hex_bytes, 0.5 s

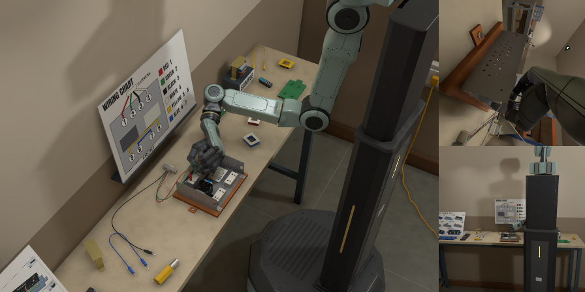R -77 1394 1206, -65 43 -62, 67 -5 -74, 0, tips 22 43 129, 25 64 132, 8 54 76, -13 52 68. Base. Camera 1472, 0 73 69, 100 0 0

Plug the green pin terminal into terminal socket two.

7B68037ED7E47E97CDFB57F47748277F388A827800800800800800800800800800
